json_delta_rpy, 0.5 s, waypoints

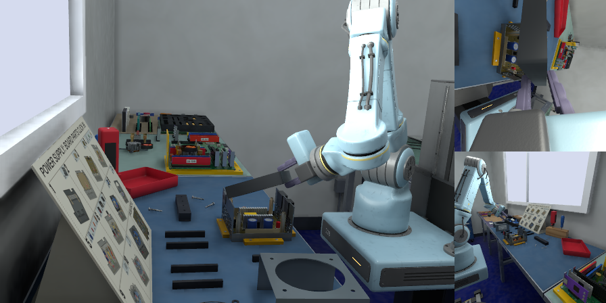R 395 204 159, 43 -70 -57, 39 -42 82, 25. Base. Camera 693 1067 411, -18 -96 -21, -98 17 6

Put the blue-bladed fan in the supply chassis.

{"arm": {"position": {"x": 13.6, "y": -19.7, "z": 0.0}, "rotation": {"roll": -0.9, "pitch": 3.4, "yaw": -22.4}, "grip": 0.00}, "base": {"forward": 0.0, "left": 0.2, "turn_left": 0.0}}
